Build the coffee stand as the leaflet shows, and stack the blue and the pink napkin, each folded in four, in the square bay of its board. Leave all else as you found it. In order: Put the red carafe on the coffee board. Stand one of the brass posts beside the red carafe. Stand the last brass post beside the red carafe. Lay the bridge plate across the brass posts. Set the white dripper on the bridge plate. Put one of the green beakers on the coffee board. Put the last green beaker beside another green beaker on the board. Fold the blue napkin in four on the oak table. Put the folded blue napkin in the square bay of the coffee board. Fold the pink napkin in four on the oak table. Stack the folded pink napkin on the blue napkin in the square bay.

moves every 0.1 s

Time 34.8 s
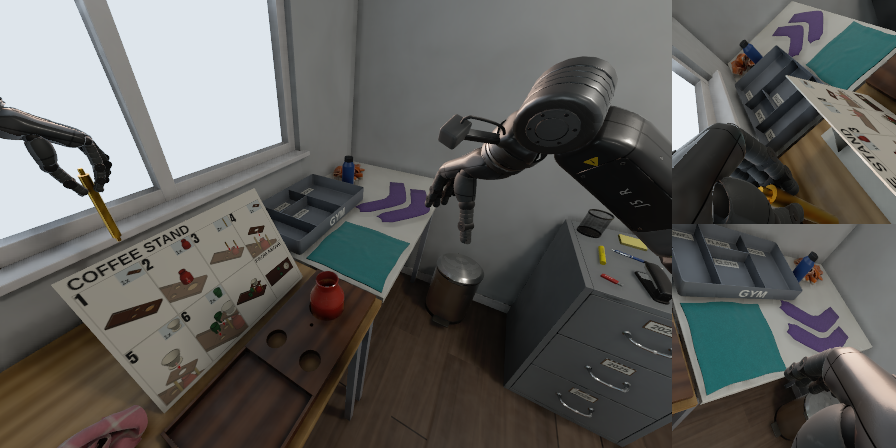C534 R550560345500600500485500599096t515488623i521606624m504606625r487607622l472604602e614554292 L389549354501600500440501420007t516463625i521441626m504440626r488427622l472425609e386543273

L526448503500492500500
L535457504500492500500
L544466505501492500500
L551479506501492500500
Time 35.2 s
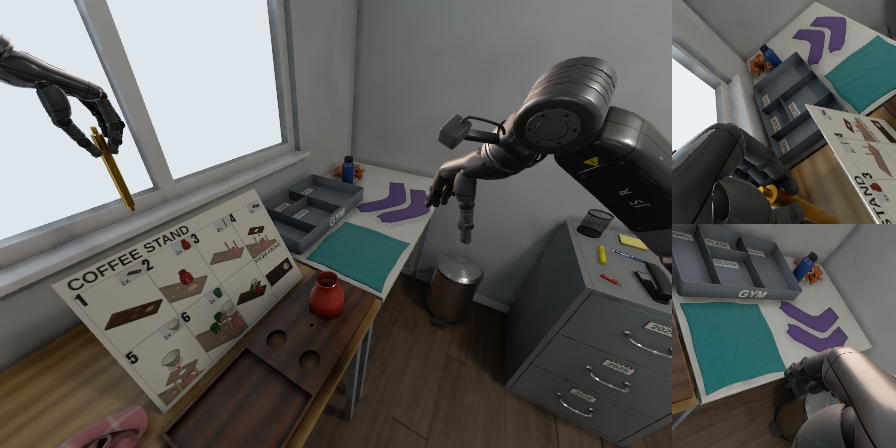C534 R550560345500600500485500599096t515488623i521606624m504606625r487607622l472604602e614554292 L404533356501600501449501414007t516463625i521441626m504440626r488427622l472425609e394533277

L554489507500492500500
L556496507500493500500e511501508
L557498507500493500500
L557498507501493499500
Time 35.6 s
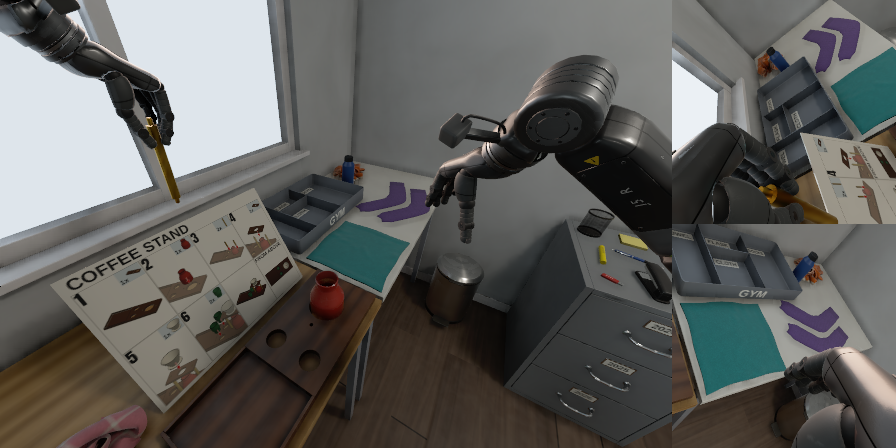C534 R550559345500600500485500599096t515488623i521606624m504606625r487607622l472604602e614554292 L426531359501600501458501409007t516463625i521441626m504440626r488427622l472425609e398533280

L557498507501493499500
L556499507500493499500
L557499507500493500500
L557498507500493500500
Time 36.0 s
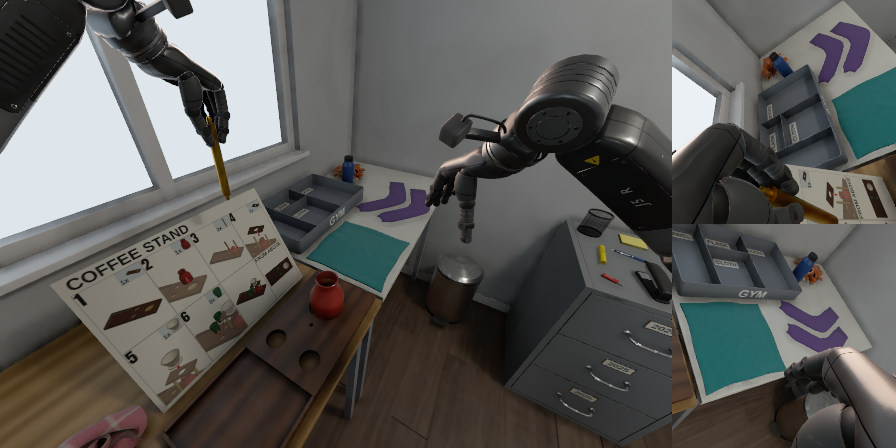C534 R550559345500600500485500599096t515488623i521606624m504606625r487607622l472604602e614554292 L449531363501600501468501405007t516463625i521441626m504440626r488427622l472425609e408532286

L556498506501493500500e533491512
L556499506501493499500e535488510
L556501506501493499500
L553508507500493499500
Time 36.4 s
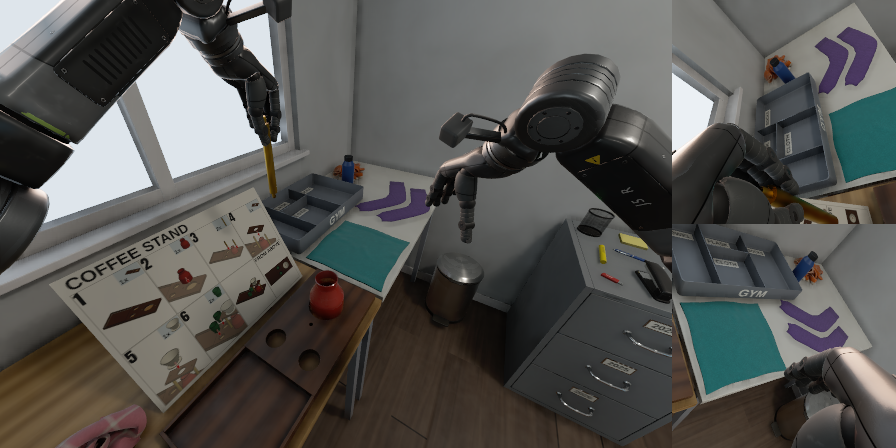C534 R550559345500600500485500599096t515488623i521606624m504606625r487607622l472604602e614554292 L472531366502600502477502403007t516463625i521441626m504440626r488427622l472425609e422527290

L551515506500492500500
L543528505501492500500
L535539504501492500500
L525547503500492499500
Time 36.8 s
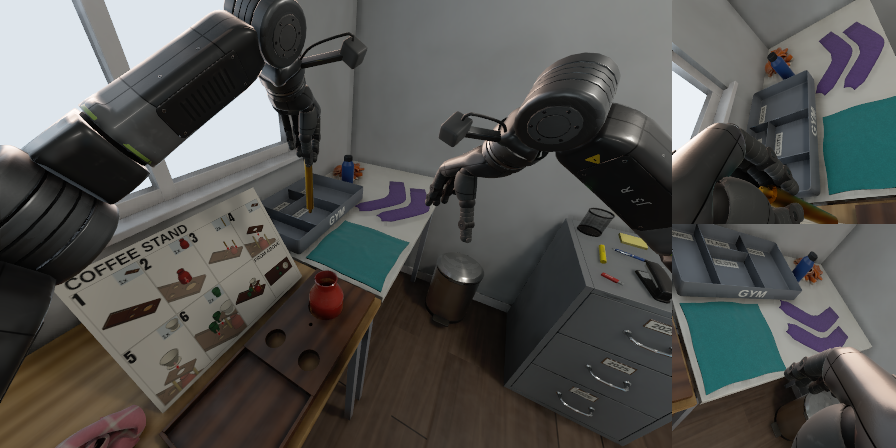C534 R550559345500600500485500599096t515488623i521606624m504606625r487607622l472604602e613554292 L487542368501600502487502401007t516463625i521441626m504440626r488427622l472425609e433531294

L520550502500493499500
L517553501500493500500e501525506
L516554500500493500500
L516552500501493500500
